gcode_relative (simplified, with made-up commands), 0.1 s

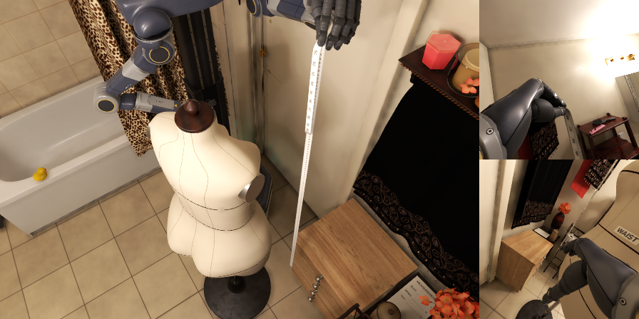R 281 -99 992, 30 27 -92, 92 17 35, 96, tips 15 -12 123, 21 106 124, 4 106 125, -13 107 122, -28 104 102. L 692 -63 1771, 65 -60 -47, -56 3 -82, 0, tips 14 -42 125, 22 -53 126, 4 -46 125, -12 -47 122, -28 -49 109. Camera 1102 -469 2209, -51 26 -82, 53 85 -7

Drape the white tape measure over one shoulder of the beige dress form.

T2 G91 G1 X2.6 Y-3.3 Z-3.7 A-0.7 B0.7 C0.0 S0.0
